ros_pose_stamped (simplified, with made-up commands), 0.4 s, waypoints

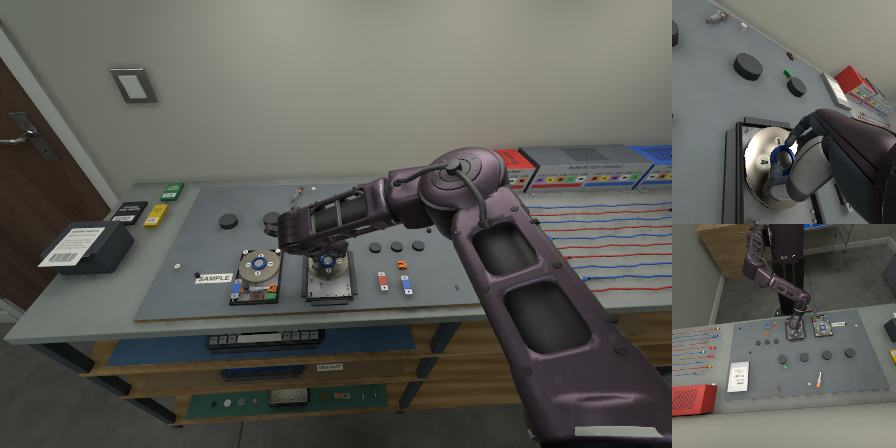R 553 -2 871, 0 1 -100, 79 -62 -1, 17, tips 16 20 91, 14 60 92, 6 38 55, -8 36 49, -18 34 44. Base. Camera 138 -4 1372, 73 -4 -68, -5 -100 0
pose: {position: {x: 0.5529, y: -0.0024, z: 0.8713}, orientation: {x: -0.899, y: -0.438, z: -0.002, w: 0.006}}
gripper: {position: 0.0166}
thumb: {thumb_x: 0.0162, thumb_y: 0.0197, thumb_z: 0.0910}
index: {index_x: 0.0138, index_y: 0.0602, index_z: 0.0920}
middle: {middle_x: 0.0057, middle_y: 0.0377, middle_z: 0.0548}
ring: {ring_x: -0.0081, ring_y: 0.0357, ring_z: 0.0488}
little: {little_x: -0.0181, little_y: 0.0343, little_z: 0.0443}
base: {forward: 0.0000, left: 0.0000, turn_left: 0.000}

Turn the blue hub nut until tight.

pose: {position: {x: 0.5477, y: -0.0049, z: 0.8697}, orientation: {x: -0.929, y: -0.369, z: 0.000, w: -0.001}}
gripper: {position: 0.0017}
thumb: {thumb_x: 0.0158, thumb_y: 0.0371, thumb_z: 0.0834}
index: {index_x: 0.0178, index_y: 0.0403, index_z: 0.0820}
middle: {middle_x: 0.0057, middle_y: 0.0377, middle_z: 0.0547}
ring: {ring_x: -0.0091, ring_y: 0.0357, ring_z: 0.0478}
little: {little_x: -0.0181, little_y: 0.0353, little_z: 0.0433}
base: {forward: 0.0000, left: 0.0002, turn_left: 0.000}
